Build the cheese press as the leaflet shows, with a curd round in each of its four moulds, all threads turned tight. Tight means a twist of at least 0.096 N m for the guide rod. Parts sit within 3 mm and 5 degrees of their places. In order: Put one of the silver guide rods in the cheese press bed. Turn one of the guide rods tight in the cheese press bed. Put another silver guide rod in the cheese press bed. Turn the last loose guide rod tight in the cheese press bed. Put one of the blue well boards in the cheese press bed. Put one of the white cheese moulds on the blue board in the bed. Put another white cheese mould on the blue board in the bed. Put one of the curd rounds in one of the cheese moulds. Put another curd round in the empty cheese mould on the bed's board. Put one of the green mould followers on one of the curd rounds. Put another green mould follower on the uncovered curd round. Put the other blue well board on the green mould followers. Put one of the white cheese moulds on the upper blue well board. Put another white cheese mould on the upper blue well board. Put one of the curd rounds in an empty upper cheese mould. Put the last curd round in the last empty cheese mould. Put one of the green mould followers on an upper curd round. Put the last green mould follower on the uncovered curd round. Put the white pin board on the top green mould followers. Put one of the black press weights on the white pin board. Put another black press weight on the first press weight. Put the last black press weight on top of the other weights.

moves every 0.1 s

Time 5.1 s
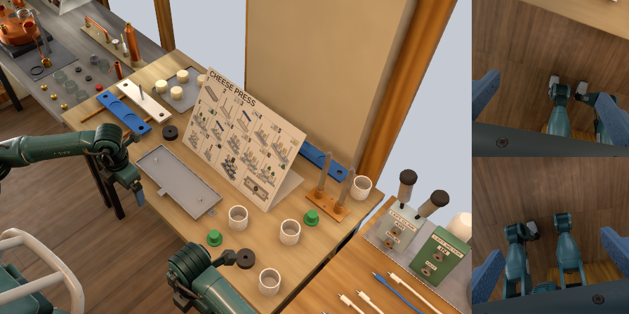C551 R484732331500600501576501435110e533689275 L429747416501600501576500435110e355705408

hold
R500497500 L500497500
R500490500e500491500 L500490500e500491500
R500483500e500483500 L500483500e500482500
R500481500e500480500 L500481500e500480500
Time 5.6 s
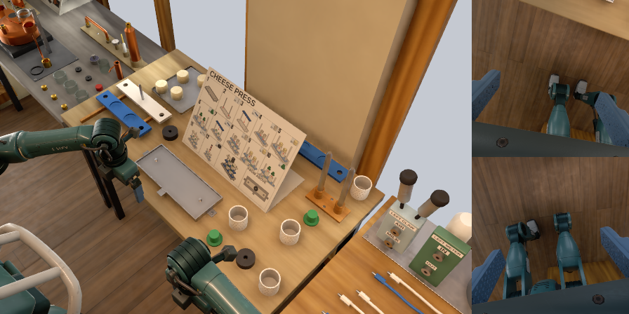C551 R484727331500600501576501435110e533685275 L429742416501600501576500435110e356701408

R500486500e500484500 L500486500e500484500
R500493500e500491500 L500493500
hold
hold
hold
hold
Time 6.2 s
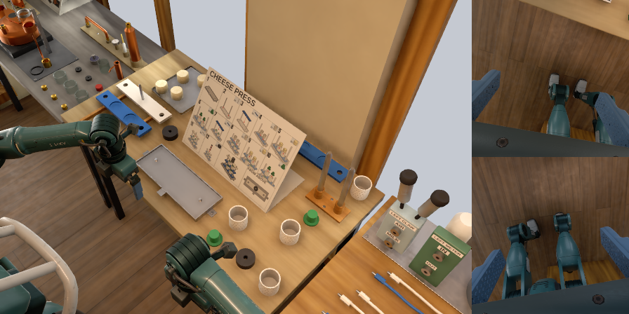C551 R484724331500600501576501435110e533681275 L429739416501600501576500435110e355697408

hold
L501500498499500499500
L503500495498499498500
L506501491496498497500
L509502487493497496500e500499500
L511502483491497494500e498497499
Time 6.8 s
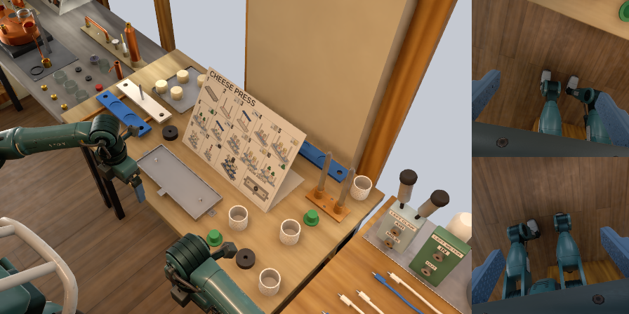C551 R484724331500600501576501435110e533681275 L431740412505600494577492437110e355697408

L513501479489496493500e497497499
L516499475487494492500e500500500
L518497472485492492500e499500500
L519495468482491491500e497497499
R500500500 L520491467480489491500e497497499
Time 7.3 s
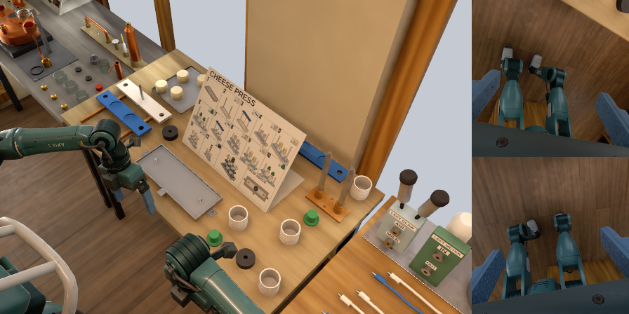C551 R484724331500600501576501435110e533681275 L440739398522593471581466453110e354696407

L522487466478487492500e496497499
L524483467475485492500e496498499
L525478469472482493500e497499499
L526473472470480494500e496500499
L526470477468478496500e497499499
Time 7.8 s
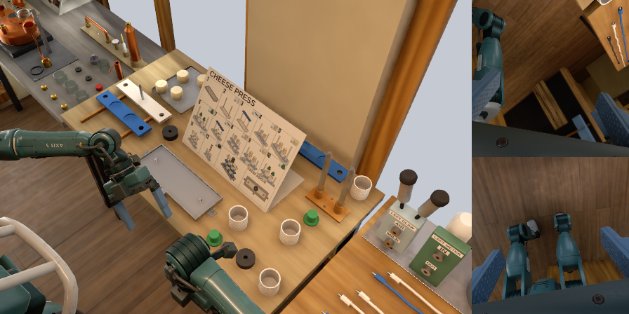C551 R484724331500600501576501435110e533681275 L454728381547566442582443501110e353695407

L527467485465476498500e497498499
L528466493463474500500e494496498
L527468503462472502500e495497498
L526472513460471505500e494498498
L524478523459470507500e497499499
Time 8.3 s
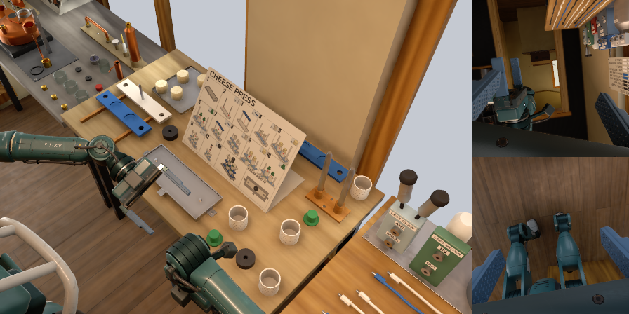C551 R484724331500600501576501435110e533681275 L468711379578524442563472573110e351693406

L522484532458469509500e497500499
L520489539457468510500e498498499
L518491545456467511500e499496499
L516490547455466510500e503495500
L513489545456467509500
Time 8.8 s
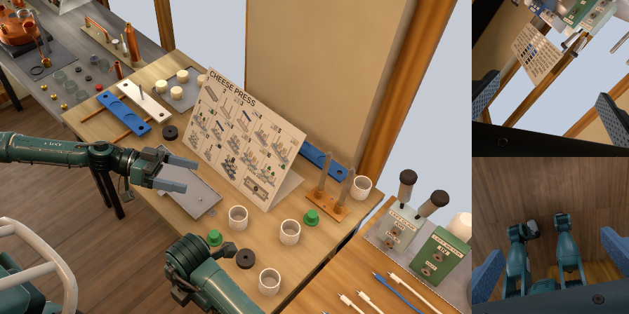C551 R484724331500600501576501435110e533681275 L479704401599509486507552585110e351691406

L509489540456469508500
L504492534457470507500e508494501
L499498528459471507500
L493505521461472508500
L489510514464474509500
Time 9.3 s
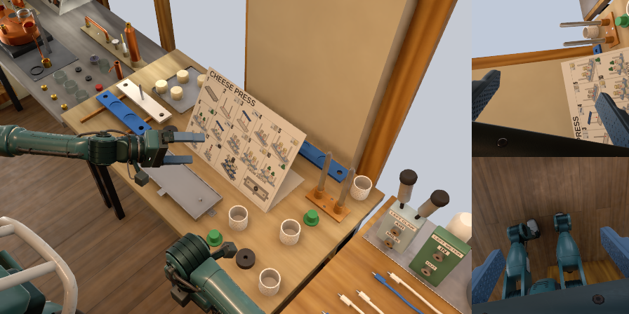C551 R484724331500600501576501435110e533681275 L480702418592530527466593513110e355686406

L485515507466475510500e508496501
L481520502468476512500e508497501
L477524497472478514500e507498501
L473526492475480516500
L470529489477483518500
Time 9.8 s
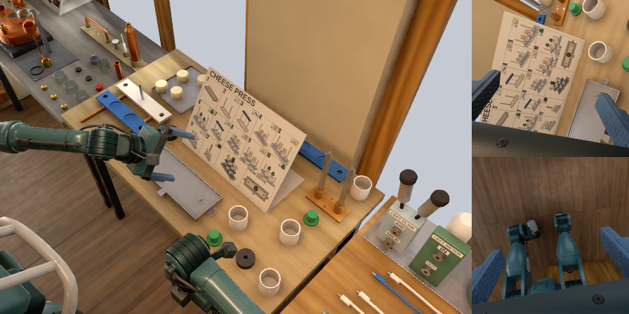C551 R484724331500600501576501435110e533681275 L469714418566567534456571444110e358685407

L467529487479485519500
L466527485482486519500e504502501
L465525484484488520500e504505502
L467521484486491519500
L469517485487493517500
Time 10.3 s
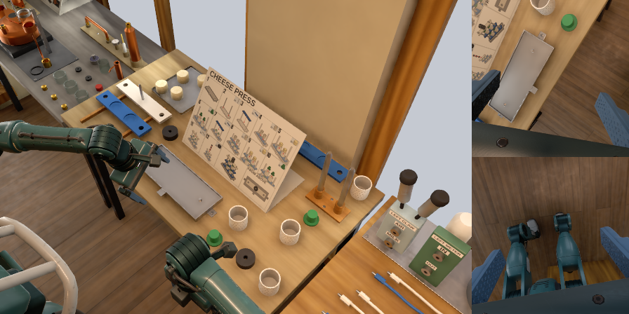C551 R484724331500600501576501435110e533681275 L450728410530594518456530415110e360685407

L471513485489494516500
L474509487491495514500
L479506489493496512500
L483504491494497510500
L487502492495498508500e503503501
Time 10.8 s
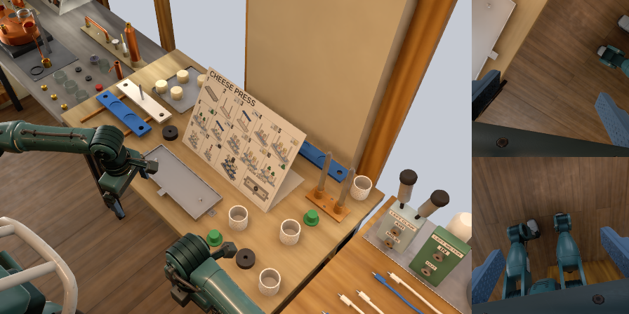C551 R484724331500600501576501435110e533681275 L437733403506600503460505409110e360685407

L491501494497499506500e502503501
L495501497498499503500e501503501
L498500499e500501500
L499500500500500500500
hold
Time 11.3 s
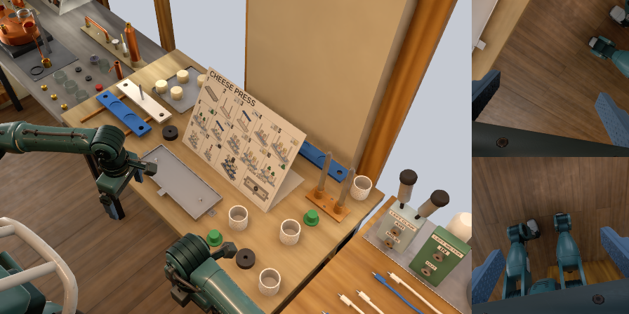C551 R484724331500600501576501435110e533681275 L435733401500600500461500408110e361687407

hold
hold
R499500500500500501500
R496501500500501503500
R492501499500503505500
R487501499500504508500e501501497
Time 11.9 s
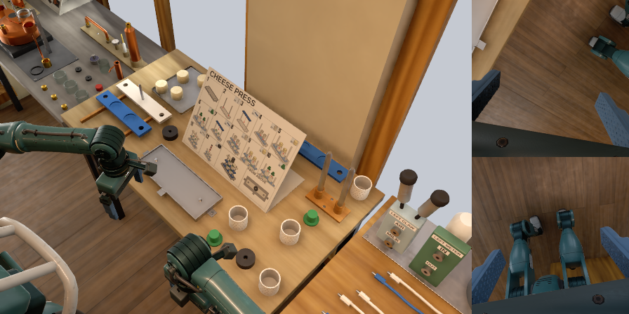C551 R482724331496600501575504434110e533682274 L435733401500600500461500408110e361686407

R482501499500505512500e501500495
R478499499499507515500e502502494
R474497499498509518500e502504495
R471494500498510521500e503504492
R468490501498512523500e503504491
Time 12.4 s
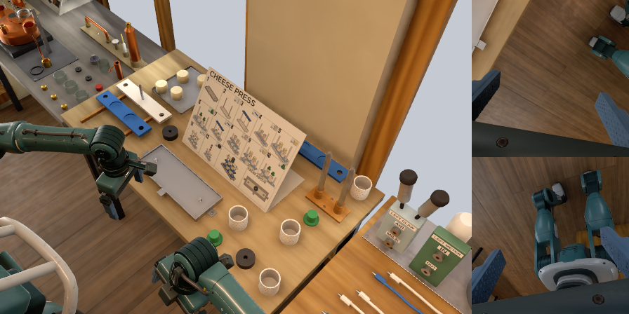C551 R470723331467594502561523424110e534683271 L435733401500600500461500408110e361686407

R466484502496515526500e503506491
R466479505494518529500e503507490
R468473509493520531500e503506488
R472467512491522532500e503506488
R478460517489524534500e503507487
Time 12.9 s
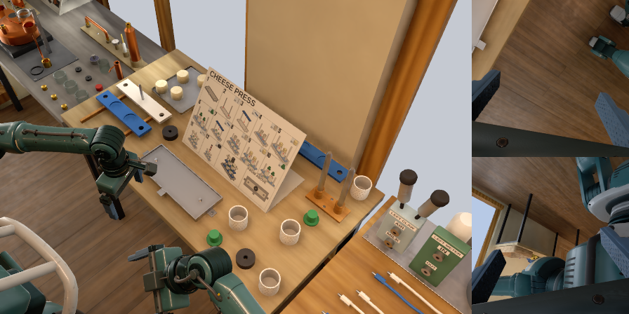C551 R452710334424564512514534407110e536686266 L435733401500600500461500408110e361686407

R487456523487527536500e503509486
R497454528484529538500e502507485
R509454533482530540500e502507484
R522457537479531541500e502508484
R535463539477532542500e501507484
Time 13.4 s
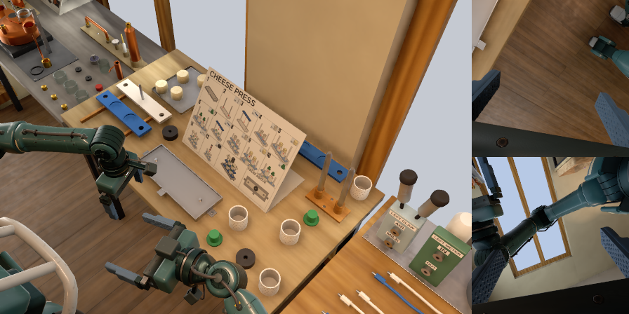C551 R453686350413511547452489413110e537689258 L435733401500600500461500408110e361686407

R546471539474533543500
R556481536472532544500
R563491531471532547500
R568503524470532548500
R569514515470531549500
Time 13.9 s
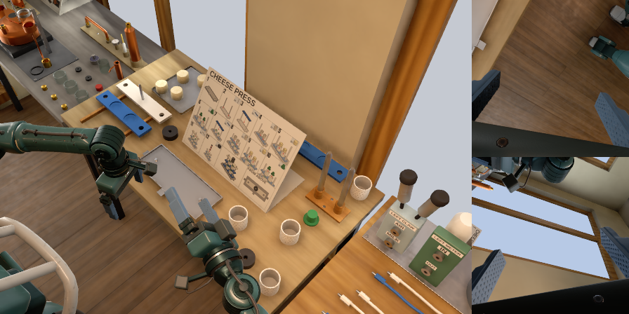C551 R484678368458491590461412473110e536691249 L435733401500600500461500408110e361686407

R566523506472531550500
R561532496473531550500
R555540486474532550500
R547544477476532548500
R538546470477532545500
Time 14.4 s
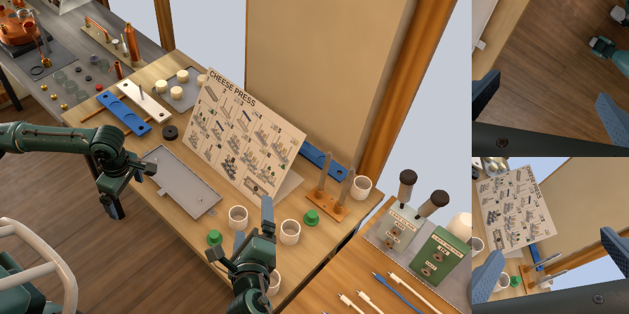C551 R516696364509526596551416517110e535691241 L435733401500600500461500408110e361686407

R528548462477533543500e497499487
R519546456478533539500e496496487
R511542453479531534500
R503538451479530531500
R497533449479529527500
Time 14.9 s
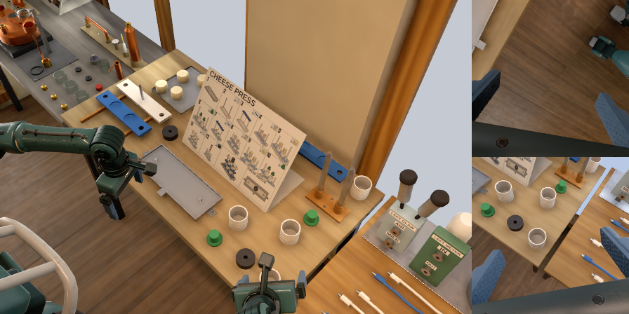C551 R525720340523573564597477491110e533692233 L435733401500600500461500408110e361686407

R493527449480527523500
R490521451480525520500
R488516455481522517500
R487512458482520514500
R488508462484517512500
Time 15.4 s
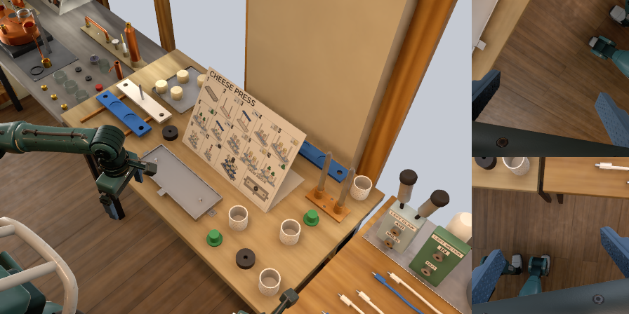C551 R519731314511596525587502451110e531693229 L435733401500600500461500408110e361686407

R489504467486514509500e498499494
R490502472488512507500e498498495
R492501477490509505500e498498497
R494501482492507504500
R496500488494505503500
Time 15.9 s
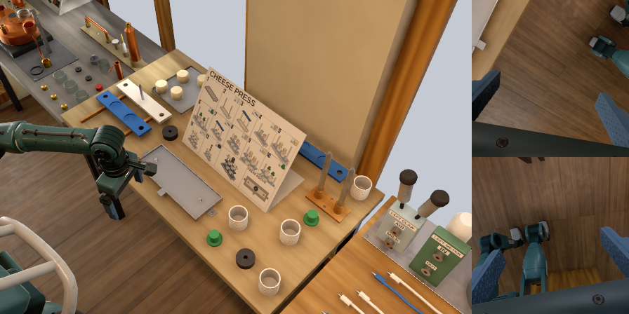C551 R514733299502600503575501434110e530693226 L435733401500600500461500408110e361686407

R498500493
hold
R500500500499500500500
hold
hold
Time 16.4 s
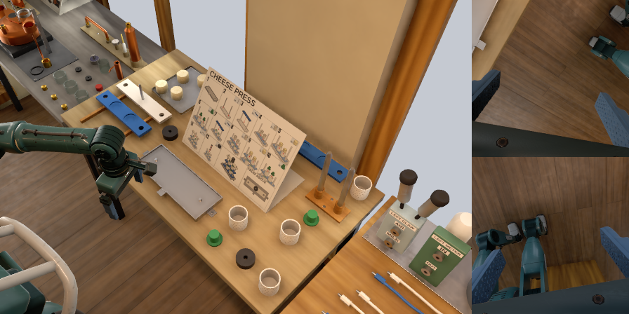C551 R514733298500600500573500432110e530692226 L435733401500600500461500408110e361686407

R494504508
R487508517
R481513526
R476517531
R474519535e510490546
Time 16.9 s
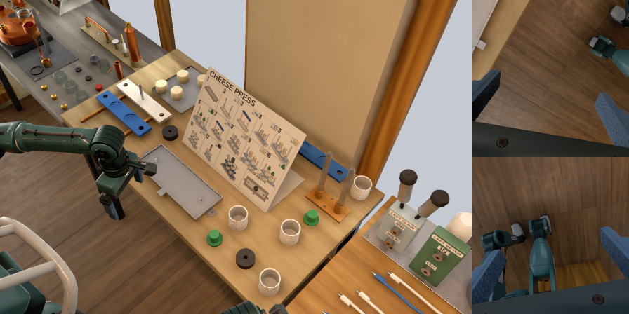C551 R506738308500600499573499432110e535690239 L435733401500600500461500408110e361686407

R475517534
R478514529
R483511522
R491507512
R497502504
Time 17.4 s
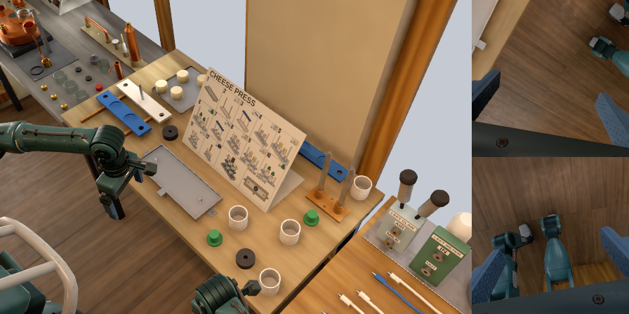C551 R496745322500600499573499432110e536687259 L435733401500600500461500408110e361686407

hold
hold
R500500500501500500500
B505500506
B515500517
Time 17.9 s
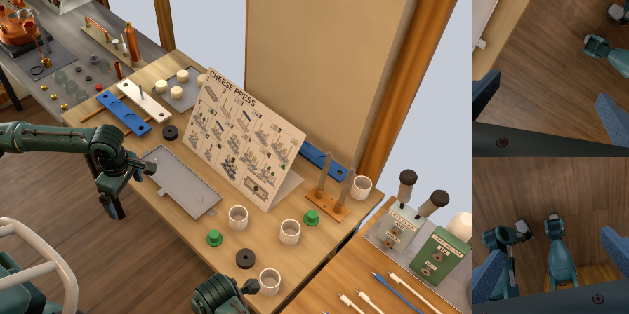C551 R496745323500600501574500433110e537687260 L434733402500600500462500407110e360686407

B526500530
B536501542
B544501552
B552502561
B558502567
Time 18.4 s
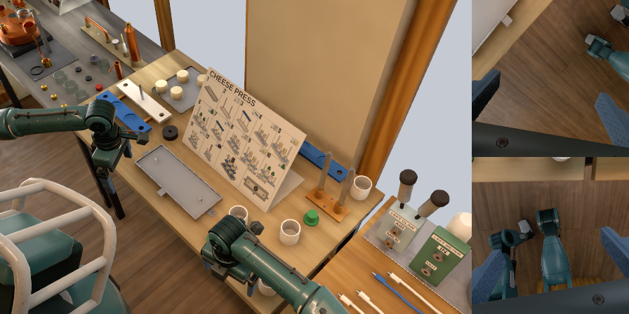C551 R501745358500600501585500448110e552687298 L425733423500600500480500402110e353686414

B562503572
B563503575
B564504577
R500500500 B563504574
B561503572
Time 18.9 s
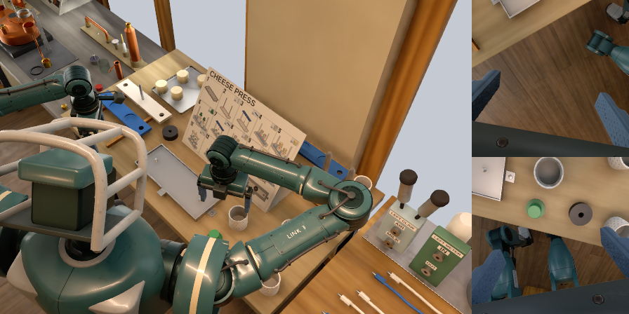C551 R496745410500600500597500474110e561687367 L405733452500600500509500400110e338686422

B555502565
B549502558
L500499499 B542501549
B533501539
B523500527
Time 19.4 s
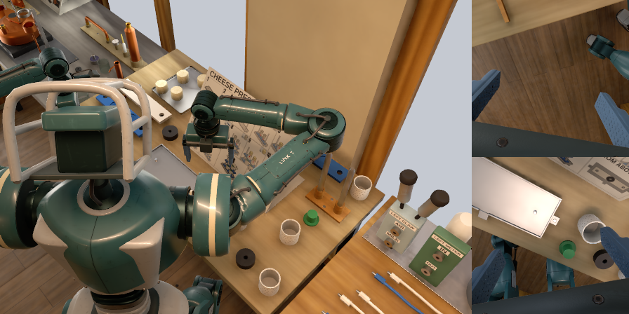C551 R484746444500600500600500493110e556688418 L387733468500600500527500404110e326686426

B512500515
hold
hold
hold
hold
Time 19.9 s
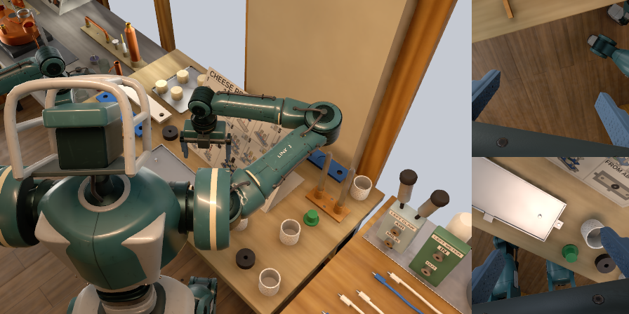C551 R483745446500600500600500494110e555688423 L385733468500600500529500404110e324686426

hold
R508497500500496500460 L493508500500500500466
R517493500500491500460 L484517500
R524490501500487500460 L476526501
R529488501500483500460 L470533501
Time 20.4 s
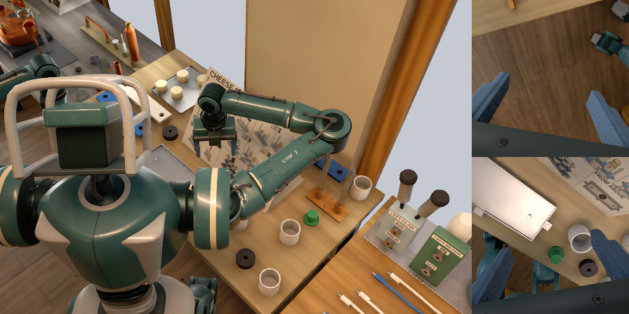C551 R491742446500600500600500510084e559688418 L377742469500600500529500404085e321690422

R533487501500482500460 L467537501
R534487501500482500460 L467536501
R534487502499482500466 L466536501
R534488502499481500500 L467534501
R534487501500481500500 L472529501
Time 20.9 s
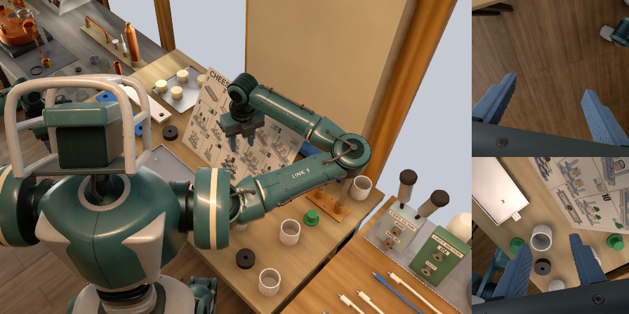C551 R510735447499600500590501544039e568692403 L359761469500600500529500404076e313699412

R533487500500481499500 L480522501e495504490
R533488501500482499500 L489512501e498501496
R534489502500482500500 Le500498499
R535489502500481500500
R534490502500481499500
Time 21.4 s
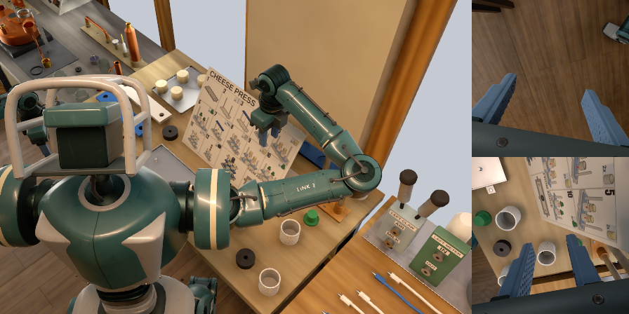C551 R529728447499600500569500572037e572695391 L355765469500600500529500404076e312700409

R534491502500481499500
R534493502500482500500
R535496502500482500500
R534499502500481500500
R534502501500481499500
